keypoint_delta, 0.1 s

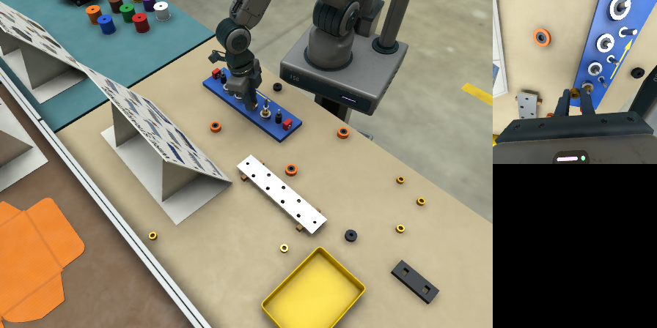R -20 787 729, 16 98 -9, 45 0 89, 19. Base. Camera 883, -4 83 55, 100 4 0

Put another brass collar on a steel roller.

R501510545509500516492500484 B500500500
